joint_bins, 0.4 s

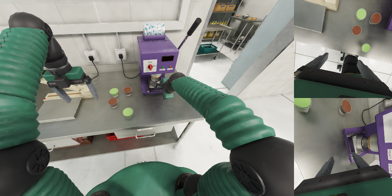R joints -3 0 -1 110 -3 35 -85, 552 -186 146, 57 -1 -82, 82 -1 57, 70. L joints 3 13 -3 61 1 106 -6, 451 232 277, 0 0 -100, 0 -100 0, 110. Torso joints 475. Base. Head -9 48. Camera 110 -12 610, 66 -11 -74, -16 -99 0

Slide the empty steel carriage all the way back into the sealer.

done
